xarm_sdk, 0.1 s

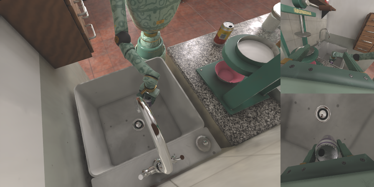R 584 -282 168, 11 -14 -98, -80 -59 0, 62. L 487 197 711, 46 -88 -11, -88 -45 -10, 110. Camera 905 -428 934, -44 14 -89, 38 93 -5
right.set_servo_cartesian([584.2, -282.5, 168.3, -179.8, -10.0, -53.6])
right.set_gripper_position(483)
left.set_servo_cartesian([486.6, 196.8, 711.3, -137.2, -81.1, -105.3])
left.set_gripper_position(850)

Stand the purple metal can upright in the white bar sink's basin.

right.set_servo_cartesian([584.6, -282.4, 161.7, -179.8, -9.9, -53.6])
right.set_gripper_position(477)
left.set_servo_cartesian([487.3, 195.9, 709.7, -136.8, -81.2, -105.6])
